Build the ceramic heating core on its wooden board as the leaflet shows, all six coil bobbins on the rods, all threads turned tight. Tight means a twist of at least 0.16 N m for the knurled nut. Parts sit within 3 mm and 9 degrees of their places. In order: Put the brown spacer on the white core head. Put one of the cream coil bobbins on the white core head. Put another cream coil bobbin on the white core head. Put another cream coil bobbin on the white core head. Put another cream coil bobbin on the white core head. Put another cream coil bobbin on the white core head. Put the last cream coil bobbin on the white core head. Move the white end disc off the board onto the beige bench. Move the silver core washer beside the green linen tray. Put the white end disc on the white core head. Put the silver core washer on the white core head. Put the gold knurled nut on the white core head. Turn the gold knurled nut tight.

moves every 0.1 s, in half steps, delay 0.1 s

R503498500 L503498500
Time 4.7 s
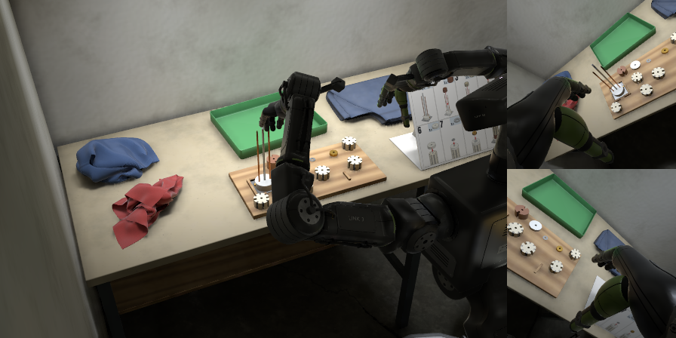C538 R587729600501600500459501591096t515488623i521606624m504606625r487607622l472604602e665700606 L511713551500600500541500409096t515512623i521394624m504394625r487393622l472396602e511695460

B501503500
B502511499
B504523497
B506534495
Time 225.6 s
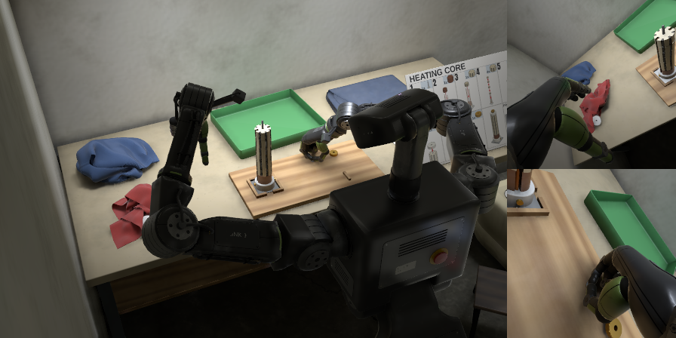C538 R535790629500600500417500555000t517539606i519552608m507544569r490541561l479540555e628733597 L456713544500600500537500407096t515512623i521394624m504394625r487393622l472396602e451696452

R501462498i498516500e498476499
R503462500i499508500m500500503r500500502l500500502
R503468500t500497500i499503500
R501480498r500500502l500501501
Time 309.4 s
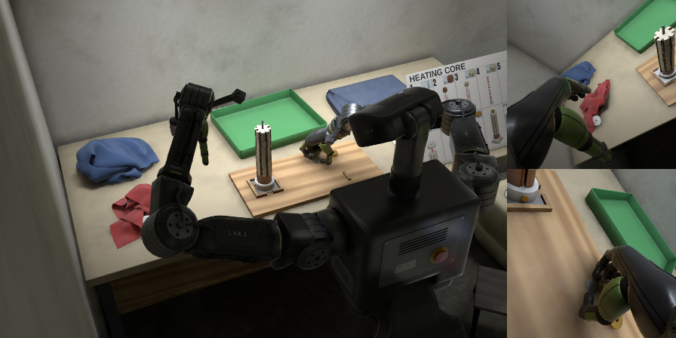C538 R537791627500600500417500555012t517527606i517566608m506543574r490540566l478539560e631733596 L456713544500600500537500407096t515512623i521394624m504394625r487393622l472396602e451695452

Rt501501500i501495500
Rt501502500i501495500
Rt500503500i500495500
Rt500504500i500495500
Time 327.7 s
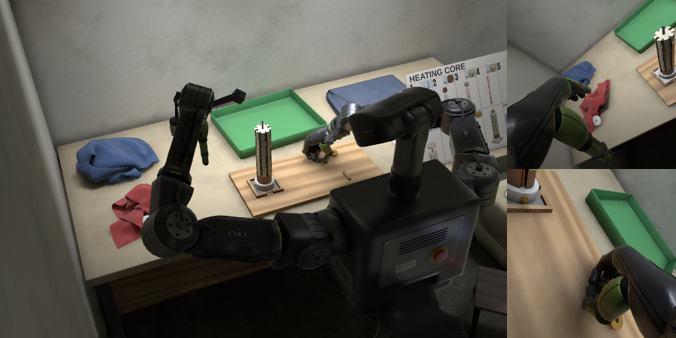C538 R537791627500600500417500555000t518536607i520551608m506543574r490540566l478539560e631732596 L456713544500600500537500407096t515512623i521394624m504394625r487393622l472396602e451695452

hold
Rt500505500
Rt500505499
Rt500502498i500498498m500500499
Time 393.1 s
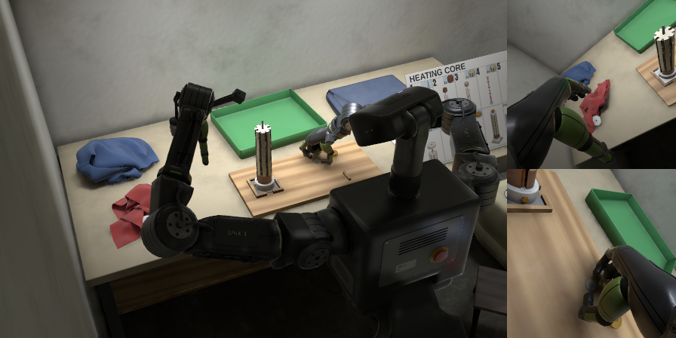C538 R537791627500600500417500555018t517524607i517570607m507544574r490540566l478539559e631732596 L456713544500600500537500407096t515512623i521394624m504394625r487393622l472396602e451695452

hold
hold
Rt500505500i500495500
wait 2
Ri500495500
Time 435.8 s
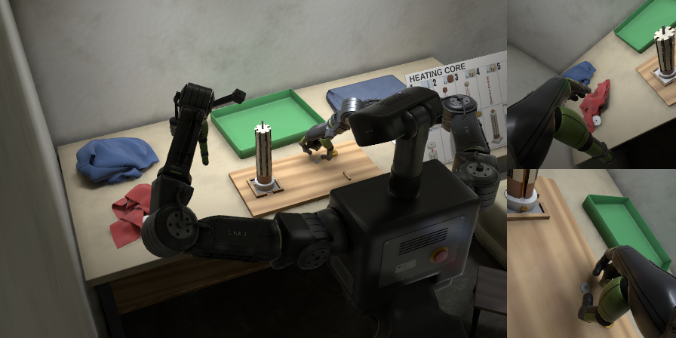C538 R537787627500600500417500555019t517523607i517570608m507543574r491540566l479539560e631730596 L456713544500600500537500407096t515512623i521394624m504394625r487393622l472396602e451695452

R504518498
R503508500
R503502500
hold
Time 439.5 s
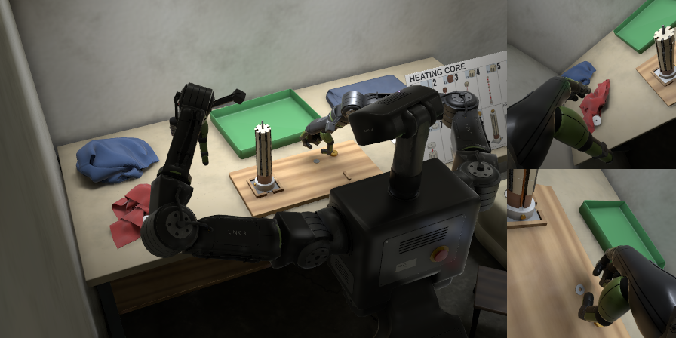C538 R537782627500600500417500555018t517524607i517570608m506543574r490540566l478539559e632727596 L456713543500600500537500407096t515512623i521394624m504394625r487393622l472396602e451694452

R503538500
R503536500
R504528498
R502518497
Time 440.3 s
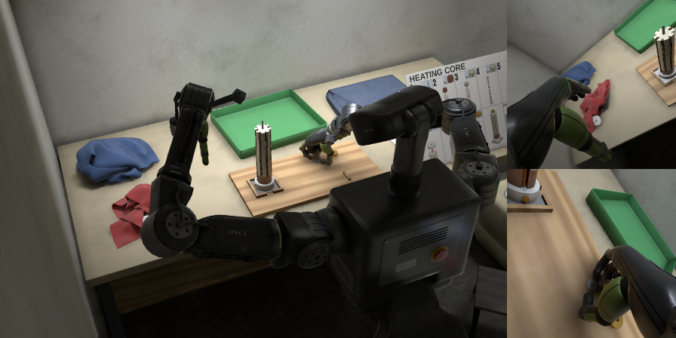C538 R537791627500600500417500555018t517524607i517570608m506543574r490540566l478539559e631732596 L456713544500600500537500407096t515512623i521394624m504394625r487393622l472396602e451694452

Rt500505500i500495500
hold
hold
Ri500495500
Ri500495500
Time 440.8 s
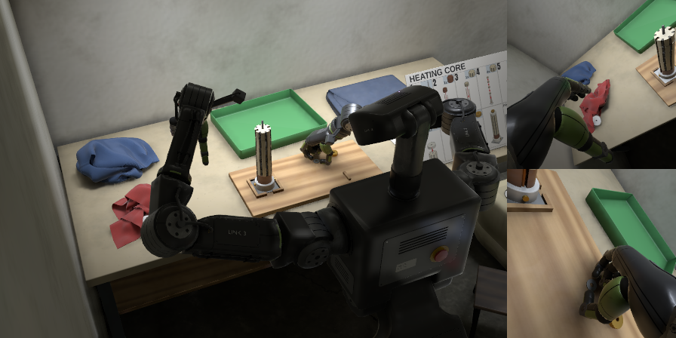C538 R537791627500600500417500555011t517529607i517566608m506543574r490540566l478539559e631732596 L456713544500600500537500407096t515512623i521394624m504394625r487393622l472396602e451694452

Rt500501500
Rt500503500i500495500
Rt500504500i500495500
Ri500495500
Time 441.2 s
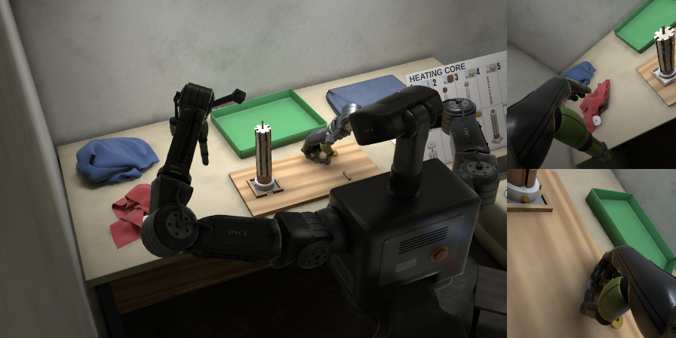C538 R537791627500600500417500555006t517531607i518560608m506543574r490540566l478539559e631732596 L456713544500600500537500407096t515512623i521394624m504394625r487393622l472396602e451694452

Rt501503500i501495500
Rt500503500i501495500
Rt500503500i501495500
Rt500503500i501496500
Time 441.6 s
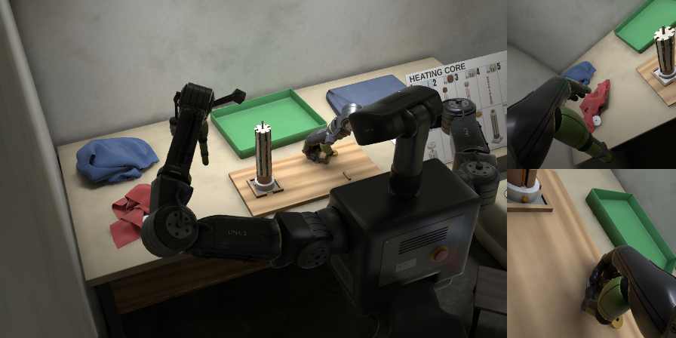C538 R537791627500600500417500555000t518535607i519555608m506543574r490540566l478539559e631732596 L456713544500600500537500407096t515512623i521394624m504394625r487393622l472396602e451694452

Rt500503499i500497499
Rt500503499
Rt500504500
Rt500504500
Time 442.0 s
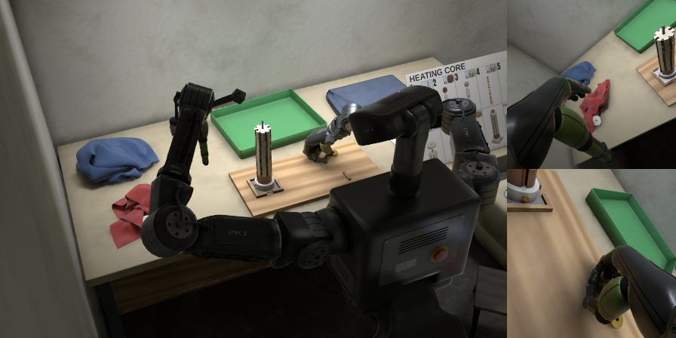C538 R537791627500600500417500555000t518538606i519551608m506543574r490540566l478539559e631732596 L456713544500600500537500407096t515512623i521394624m504394625r487393622l472396602e451694452

Rt500504500
Rt500501499i500498499
R501494498t500501498i500497498m500500499r500500499l501500499
R501484498t500497500i500502499l501500500
R501472498t500490500i499512500
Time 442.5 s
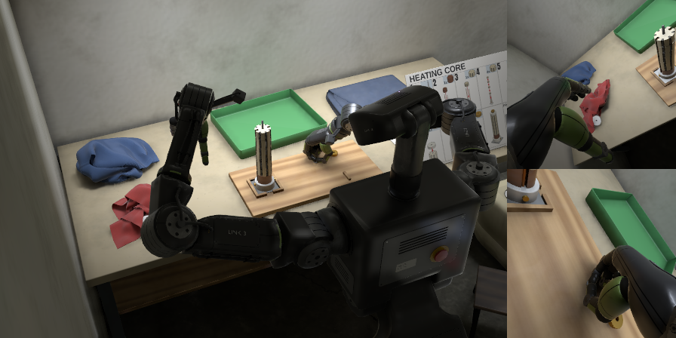C538 R537791627500600500417500555000t517539606i519551608m506543574r490540566l479539559e631732596 L456713544500600500537500407096t515512623i521394624m504394625r487393622l472396602e451694452

R503464500t500486500i498517500m500500501r500500501l500500501
R503462500i498516500
R503464500t500492501
R503468500t499496500
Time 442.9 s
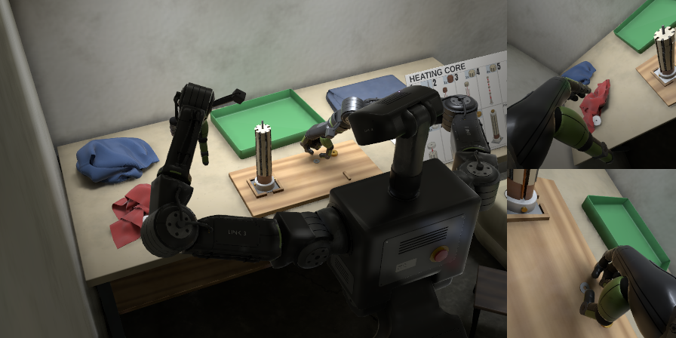C538 R537783627500600500417500555015t517526606i517568607m506543574r490540566l479539560e632729596 L456713543500600500537500407096t515512623i521394624m504394625r487393622l472396602e451694452

R504480498t500498500
hold
hold
hold
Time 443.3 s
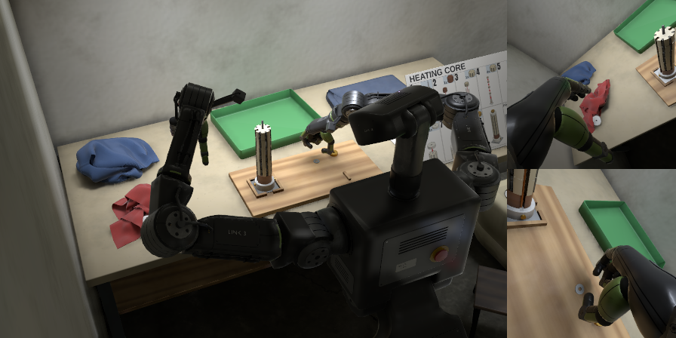C538 R537780627500600500417500555018t517524606i517570607m506543574r490540567l479539560e632728596 L456713544500600500537500407096t515512623i521394624m504394625r487393622l472396602e451694452

R500516500e494500501
R500532500
R501540498
R503538500
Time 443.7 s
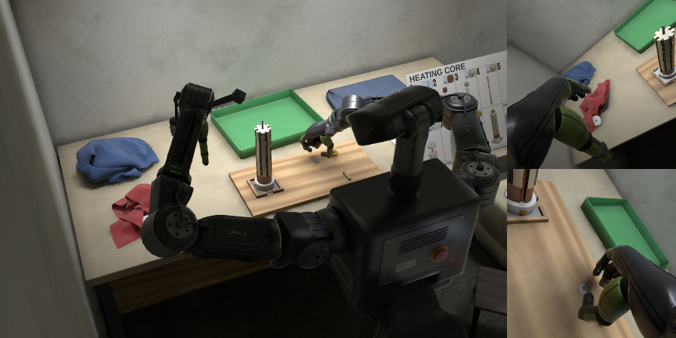C538 R537785627500600500417500555018t517524606i517570607m506543574r490540567l479539560e631728596 L456713543500600500537500407096t515512623i521394624m504394625r487393622l472396602e451694452

R503530500
R503520500
hold
hold
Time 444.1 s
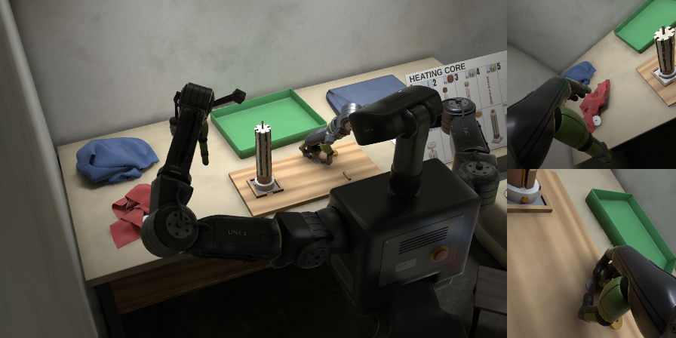C538 R537791627500600500417500555018t517524606i517570607m506543574r490540567l479539560e631732596 L456713544500600500537500407096t515512623i521394624m504394625r487393622l472396602e451694452

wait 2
Rt500505500i500496500
R501498498
Ri500496500
Ri500496500
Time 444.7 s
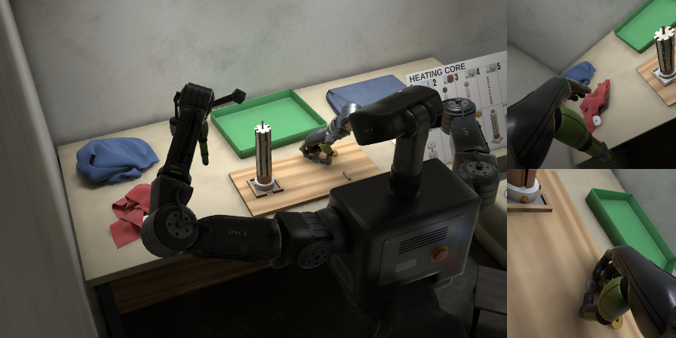C538 R537791627500600500417500555014t517527606i517568607m506543574r490540567l479539560e631732596 L456713544500600500537500407096t515512623i521394624m504394625r487393622l472396602e451694452

Ri500496500
Rt500501500i500496500
Rt500502500i500495500
Rt500503500
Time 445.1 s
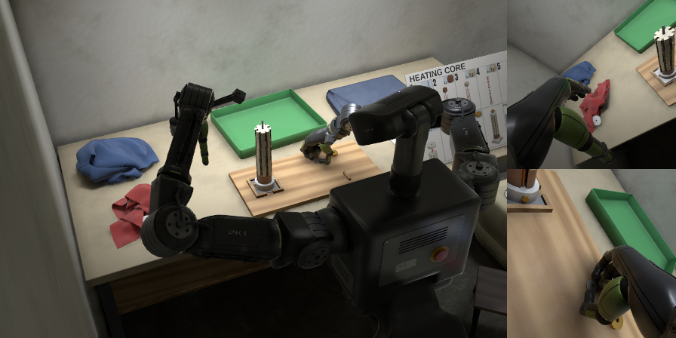C538 R537791627500600500417500555009t517529606i518563607m506543574r490540567l479539560e631732596 L456713544500600500537500407096t515512623i521394624m504394625r487393622l472396602e451694452

Rt500504500i500495500
R503498500i501495500
Rt500503500
Rt500503500i500495500
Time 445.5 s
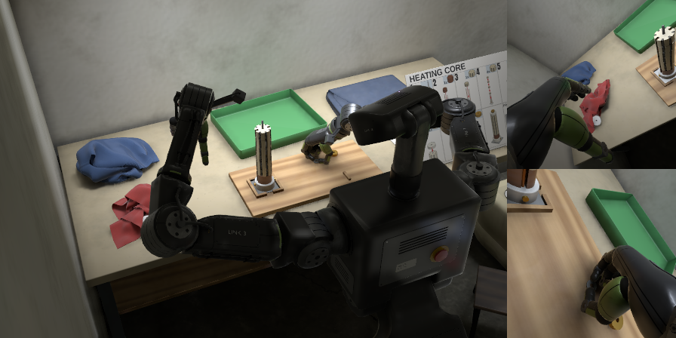C538 R537791627500600500417500555003t517533606i518558608m506543574r490540567l479539560e631732596 L456713544500600500537500407096t515512623i521394624m504394625r487393622l472396602e451694452

Rt501500500i500495500
Rt500497500i500495500
Rt500500499i500499499r500500499
Rt500505498i500497498m500500497r500500497l500500498
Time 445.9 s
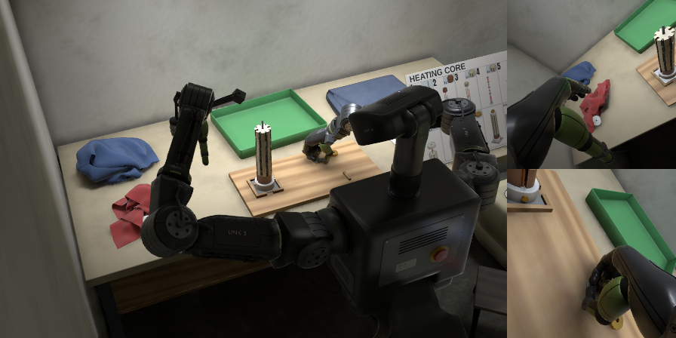C538 R537791627500600500417500555000t518534606i519553608m506543574r490540567l479539560e631732596 L456713544500600500537500407096t515512623i521394624m504394625r487393622l472396602e451694452

Ri501498498
Rm500500497r500500497l501500497
Rt500503501i500500501m500500502r500500502l500500501
Rl500500502
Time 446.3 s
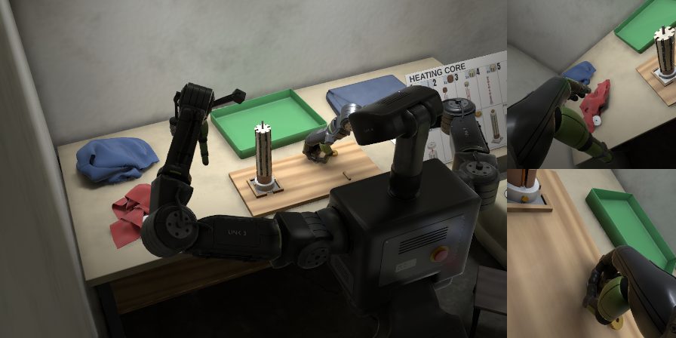C538 R537791627500600500417500555000t518538605i520551606m506543571r490540563l479539557e631732596 L456713544500600500537500407096t515512623i521394624m504394625r487393622l472396602e451694452

Rt500503501
R503496500t500495500i499509500
R503484500t499485500i498516499
R503472500i498517500
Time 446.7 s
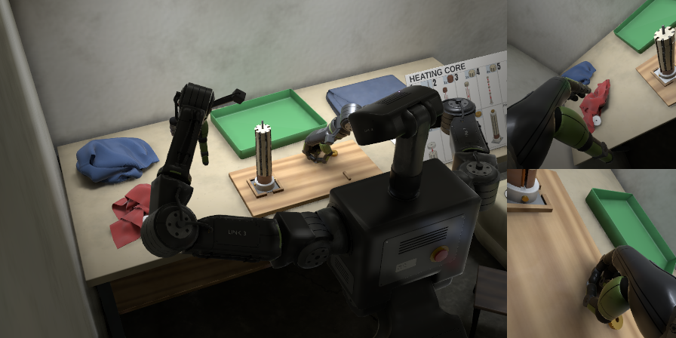C538 R537791627500600500417500555000t517538606i519556608m506543574r490540566l479539559e631732596 L456713544500600500537500407096t515512623i521394624m504394625r487393622l472396602e451694452

R502464497
R502462497t500496500
R501462498
R503468500
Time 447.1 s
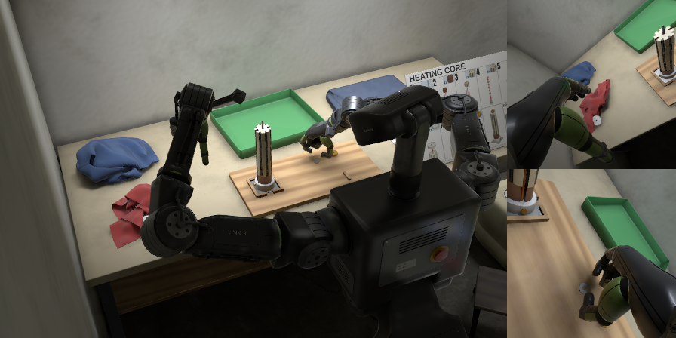C538 R537784627500600500417500555017t517524606i517570608m506543574r490540566l479539559e632729596 L456713543500600500537500407096t515512623i521394624m504394625r487393622l472396602e451694452

R503482500
hold
hold
hold
R501514498
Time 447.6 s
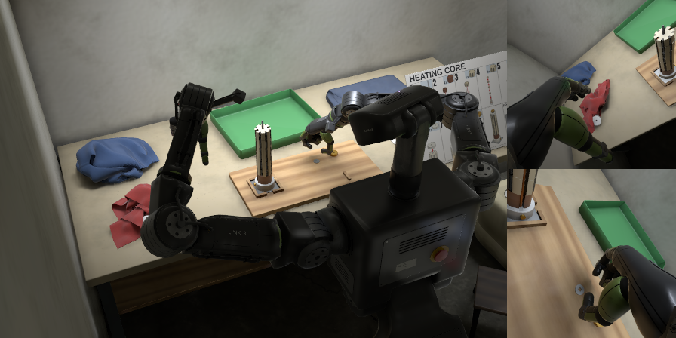C538 R537781627500600500417500555018t517524606i517570608m506543574r490540566l479539559e632728596 L456713544500600500537500407096t515512623i521394624m504394625r487393622l472396602e451694452

R503530500
R503540500e499510502
R503538500e494512501
R501528498
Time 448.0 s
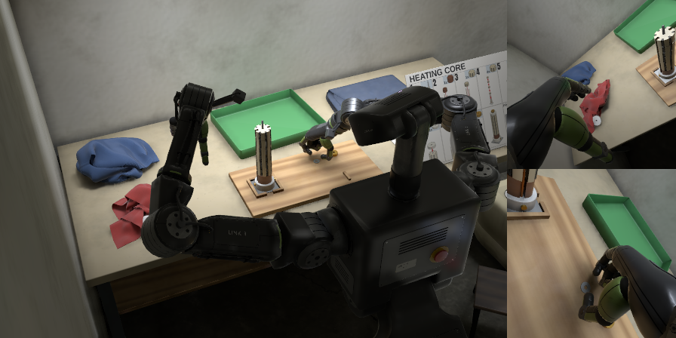C538 R537788627500600500417500555018t517524606i517570608m506543574r490540566l479539559e631730596 L456713544500600500537500407096t515512623i521394624m504394625r487393622l472396602e451695452

R504518498
R504508498
hold
hold
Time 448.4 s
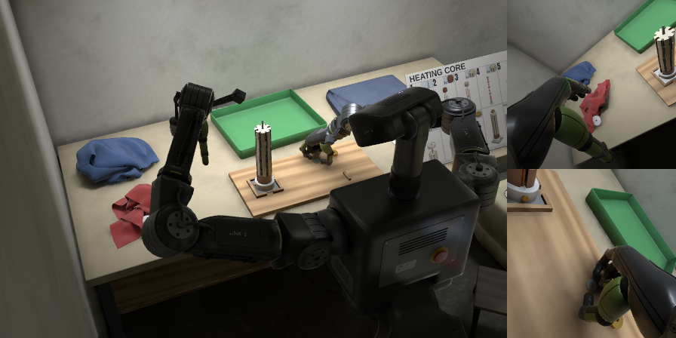C538 R537791627500600500417500555018t517524606i517570608m506543574r490540566l479539559e631732596 L456713544500600500537500407096t515512623i521394624m504394625r487393622l472396602e451695452

hold
Rt500505500i500495500
hold
Rt501504500i501495500
Rt501502500i501495500
Ri501495500
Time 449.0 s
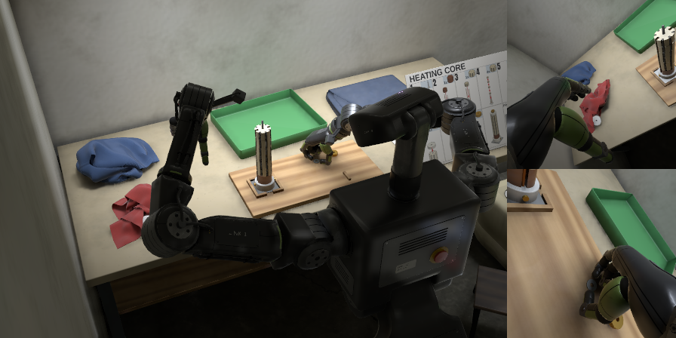C538 R537791627500600500417500555011t517528606i517565608m506543574r490540566l479539559e631732596 L456713544500600500537500407096t515512623i521394624m504394625r487393622l472396602e451695452

Rt499497500i500495500
Rt499496500i500495500
Ri500495500
Ri501495500
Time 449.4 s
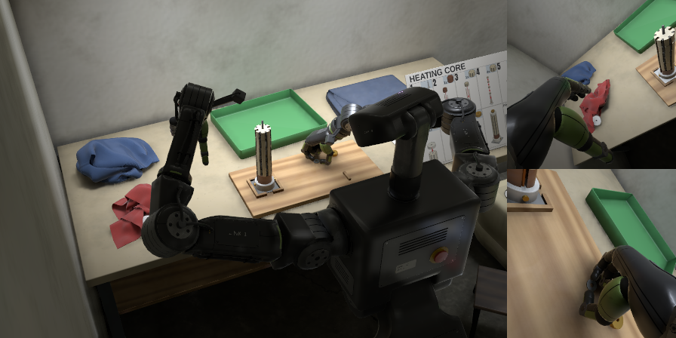C538 R537791627500600500417500555010t517526606i518559608m506543574r490540566l479539559e631732596 L456713544500600500537500407096t515512623i521394624m504394625r487393622l472396602e451695452

Ri501495500
Ri500495500
Rt500501500i500499500
Rt500504499i500498498m500500499r500500498l500500499
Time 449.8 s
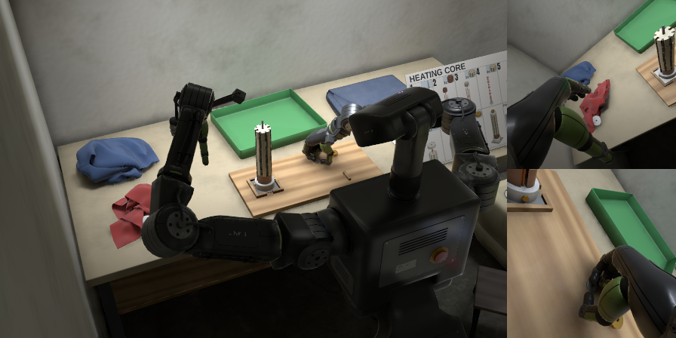C538 R537791627500600500417500555008t517526606i519553608m506543574r490540566l479539559e631732596 L456713544500600500537500407096t515512623i521394624m504394625r487393622l472396602e451695452

Rt501506499i501497498m500500497r500500497l501500497
hold
Rt501503499m500500497r500500497
Rt500504501i500500502m500500503r500500502l500500502
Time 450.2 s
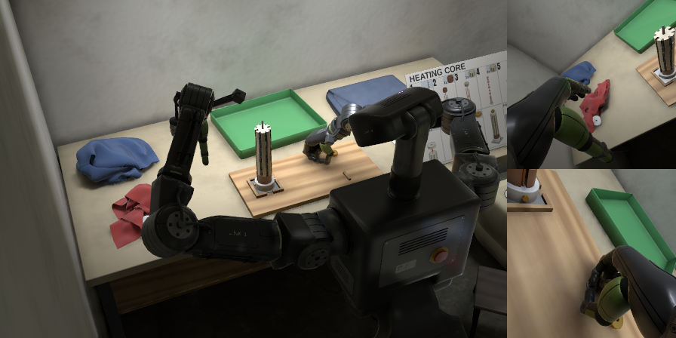C538 R537791627500600500417500555001t518531606i520551606m507543571r491540563l479539557e631732596 L456713544500600500537500407096t515512623i521394624m504394625r487393622l472396602e451695452

Rt500504501l500500503
Rt500504501
Rt500504500
Rt500505500
